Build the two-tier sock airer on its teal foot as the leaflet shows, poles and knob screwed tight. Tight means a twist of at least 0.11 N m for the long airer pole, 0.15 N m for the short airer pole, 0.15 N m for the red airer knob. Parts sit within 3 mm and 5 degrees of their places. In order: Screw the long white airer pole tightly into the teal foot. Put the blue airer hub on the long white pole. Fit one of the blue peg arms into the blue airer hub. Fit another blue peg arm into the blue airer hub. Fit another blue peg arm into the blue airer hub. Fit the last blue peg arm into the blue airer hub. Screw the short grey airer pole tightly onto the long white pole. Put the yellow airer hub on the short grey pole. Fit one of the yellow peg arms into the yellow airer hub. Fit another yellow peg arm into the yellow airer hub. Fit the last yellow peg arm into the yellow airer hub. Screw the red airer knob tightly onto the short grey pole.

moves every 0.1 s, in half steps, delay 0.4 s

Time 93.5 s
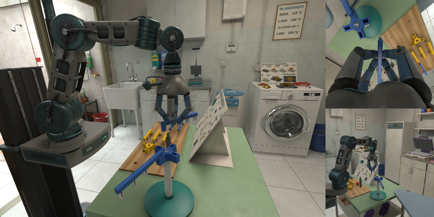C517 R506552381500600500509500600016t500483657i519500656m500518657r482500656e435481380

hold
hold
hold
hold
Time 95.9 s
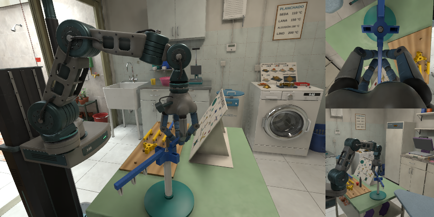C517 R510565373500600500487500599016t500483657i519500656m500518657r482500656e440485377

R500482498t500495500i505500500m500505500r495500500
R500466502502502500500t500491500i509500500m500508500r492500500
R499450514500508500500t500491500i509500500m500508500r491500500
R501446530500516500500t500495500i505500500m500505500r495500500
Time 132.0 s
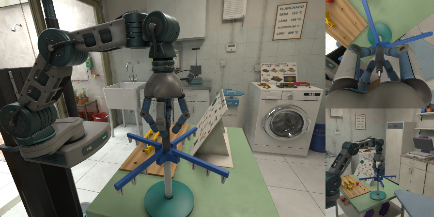C517 R499549358499600499504499400036t500472658i527500657m500527657r472500657e429491371

R500504500502384500500
R500502502502384500500
R498500500500384500500
R500502498500382500500
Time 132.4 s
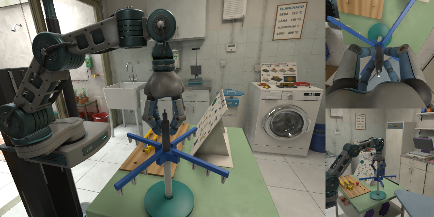C517 R499548358500600500578500437036t500472658i527500657m500527657r472500657e429493366

R500502500500382502500
R500502500500384502500
R500500500500384502500
R500500500502382502500
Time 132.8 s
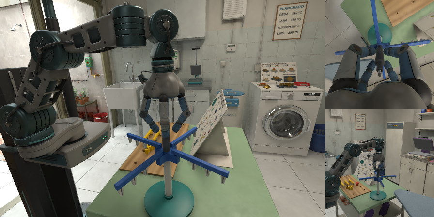C517 R499548358500600499598500519036t500472658i527500657m500527657r472500657e430493364

R500502500502382502500
R500502500500382500500
R500500500500382500500e512504497
R500500500500382500500e502500500
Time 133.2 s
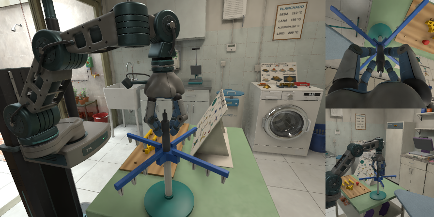C517 R499548358500600500549500587036t500472658i527500657m500527657r472500657e435492362

R500500500500386502500t500505500i495500500m500496500r504500500e496498502
R500500500500414500500t500512500i488500500m500489500r512500500
R500498500500448500500t500512500m500489500
R500500498500478500500t500503499i496500499m500497499r504500499
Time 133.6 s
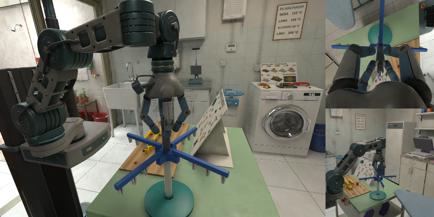C517 R499548359500600500464500593036t500472658i527500657m500527657r472500657e437492361

R500500500500494500500t500507495i487500493m500487493r512500493
Rt500514490i476500485m500475485r523500485
Rt500519489i470500481m500469481r530500481
Rt500519489i469500479m500468479r531500480
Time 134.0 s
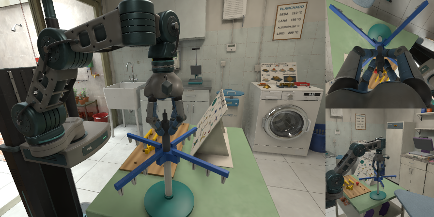C517 R499548359500600500421500561020t500482658i519500658m500521658r480500658e438492361

Rt500519489i469500479
R500496498
hold
R500494500m500468479
hold
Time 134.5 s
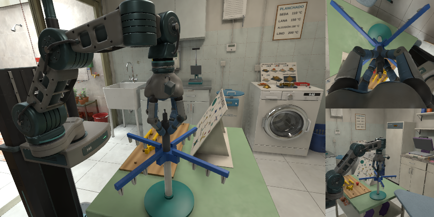C517 R499549359499600500420499560017t500483656i518500656m500519656r481500656e438492361

hold
R500496500498544500500
R500496500498588500500
R500496500500608498500
R500496500500610498500
R500496500500608498500
R500496500498608500500
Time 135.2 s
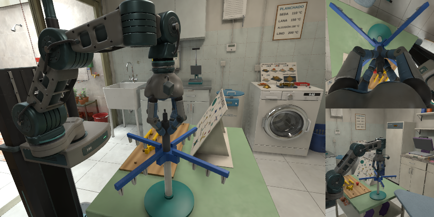C517 R499549359499600500435499576017t500483656i518500656m500519656r482500656e436492362

R500496500498608500500
R502496500498608498500
R502496500500608498500
R502496498500608498500
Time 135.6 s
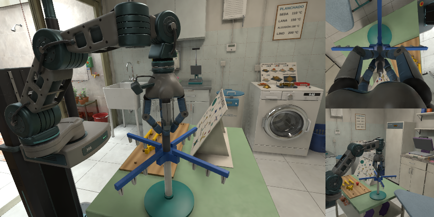C517 R499549359500600500509500600017t500483656i518500656m500519656r482500656e432492363

R502496498498608500500
R502496498498606500500
R502496498500598500500e496510516
R502496498500590498500e496490524
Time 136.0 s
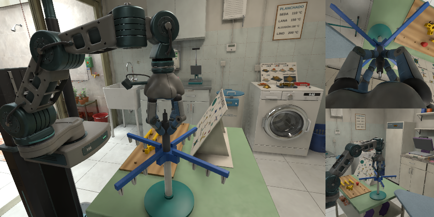C517 R499549359500600500578500563017t500483656i518500656m500519656r482500656e429492365

R502496498500590498500
R504496498500596500500
R502496498498604500500
R502496498498608500500
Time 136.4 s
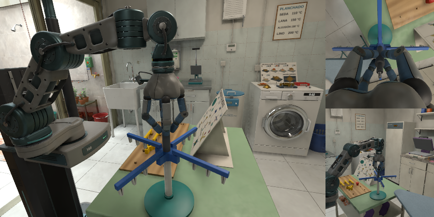C517 R499549359499600500600501493017t500483656i518500656m500519656r482500656e428492369

R500496498498608498500
R500498498498608498500
R502496498498608500500
R502496496500608500500t500518490i469500478m500468478
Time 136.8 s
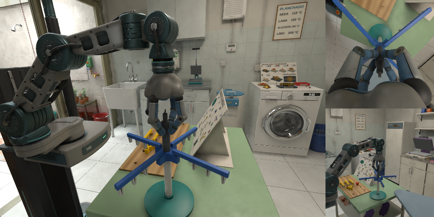C517 R499549359499600500570501428017t500483656i518500656m500519656r482500656e430492371

R500496496498608500500
R500496496498608500500
R500496498498608500500
R500496498498608500500
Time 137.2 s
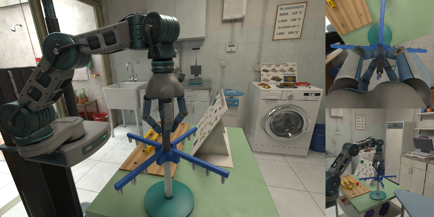C517 R499549359500600500497500400017t500483656i518500656m500519656r481500656e433493374

R500496498498608500500e521494508
R500496498500608500500e510496503
R500496498500606500500e500496500
R500496498498606502500e496494500
